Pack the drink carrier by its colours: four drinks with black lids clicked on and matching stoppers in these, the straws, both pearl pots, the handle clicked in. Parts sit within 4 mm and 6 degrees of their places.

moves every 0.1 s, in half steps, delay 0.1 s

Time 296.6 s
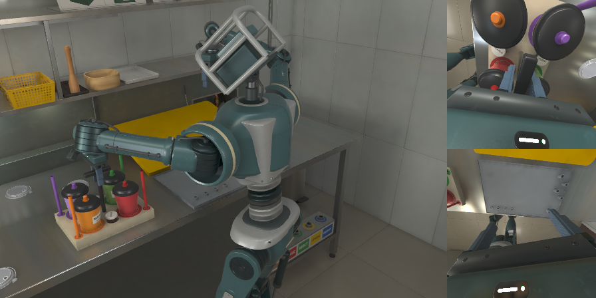C525 R487616668500600500554500584110e555593670 L382682575500600500438500578032e407606506

hold
L500494500
L500484500
L500466500
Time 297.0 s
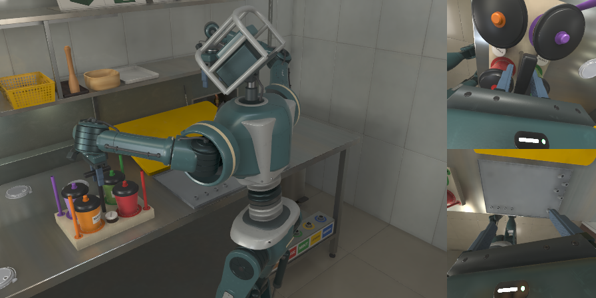C525 R487616668500600500554500584110e555593670 L381681575500600499438500578034e407606507

L500448500
L500434500
L502430498500500500540e508464495
L507438492500500500540
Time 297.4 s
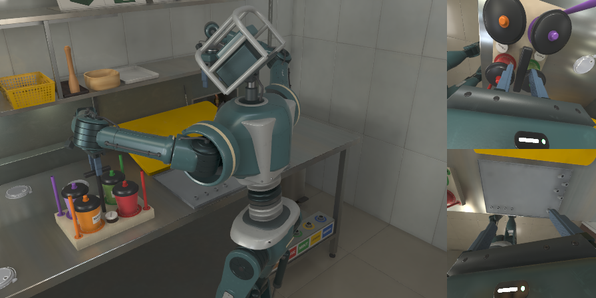C525 R487616668500600500554500584110e555593670 L381669575500600500437500578034e407602505

L515452485498500500540
L528470468498500500534
L540484453500500500500
L553492440
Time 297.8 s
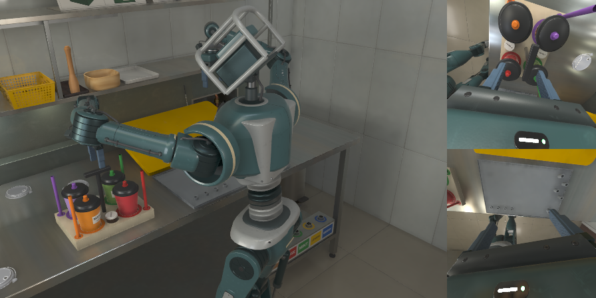C525 R487616668500600500554500584110e555593670 L386660570500600499437501578069e409596500

L561492432e514490421
L566490427e520490417
L566492425e522500417
L564492426e524506422
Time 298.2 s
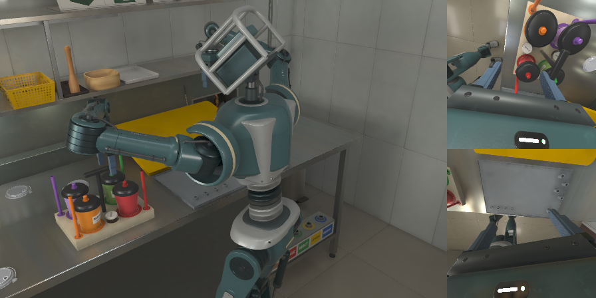C525 R487616668500600500554500584110e555593670 L399658554499600500437500578080e412594483

L559492432
L550494444
L539496457
L526498470
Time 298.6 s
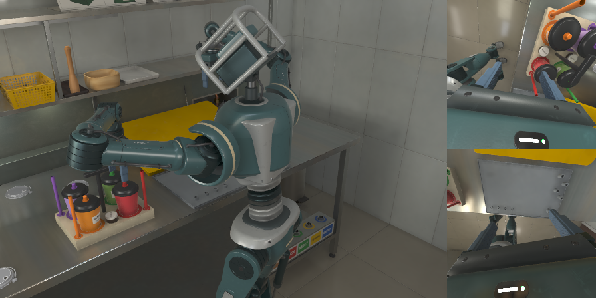C525 R487616668500600500554500584110e555593670 L411656541499600500437500578080e417596467

L515498483
L507500492
hold
hold
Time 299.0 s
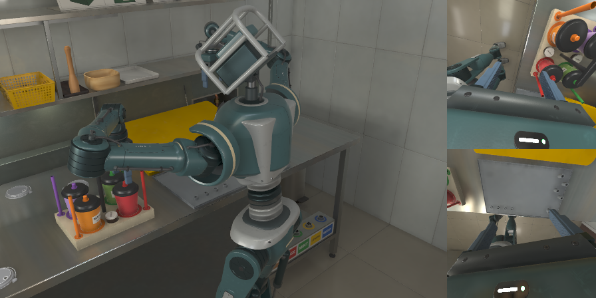C525 R487616668500600500554500584110e555593670 L414655537500600499437500578080e419598462

L500500500
hold
hold
hold
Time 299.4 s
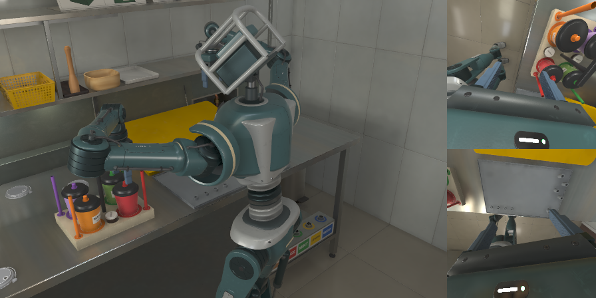C525 R487616668500600500554500584110e555593670 L414656537500600499437501578080e419598462

hold
hold
hold
hold
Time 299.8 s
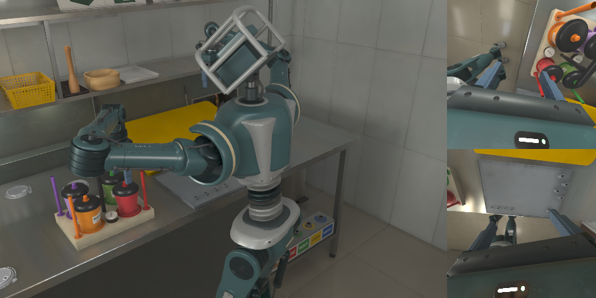C525 R487616668500600500554500584110e555593670 L414655537500600499437501578080e419598462

done
